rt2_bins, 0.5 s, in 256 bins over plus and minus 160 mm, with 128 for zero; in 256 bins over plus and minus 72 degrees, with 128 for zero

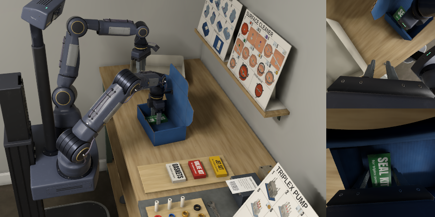R 496 99 881, -1 0 -100, 9 -100 0, 68. L 463 291 1061, 0 0 -100, -74 -67 0, 30. Base. Camera -1 -1622 2102, 25 80 -54, 96 -27 4

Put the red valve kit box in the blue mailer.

0 128 125 179 128 128 129 75 128 128 128 128 128 128 184 128 128 128
